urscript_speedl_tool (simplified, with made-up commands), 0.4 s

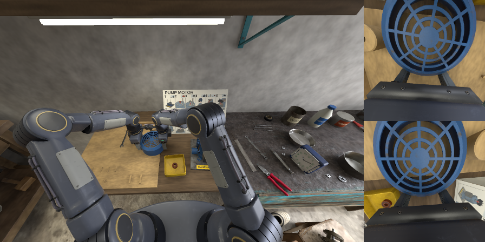R -105 670 448, 0 100 0, -3 0 100, 67. L -257 672 443, 0 100 0, 3 0 -100, 67. Base. Camera 1575, 0 73 69, 100 0 0

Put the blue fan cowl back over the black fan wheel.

right: speedl(in_tool([-0.047, -0.009, -0.142, 0.00, 0.00, 0.00]), a=5)
right: rq_move(102)
left: speedl(in_tool([0.048, 0.009, -0.141, 0.00, -0.01, 0.00]), a=5)
left: rq_move(101)
set_base([0.000, 0.000, 0.000])
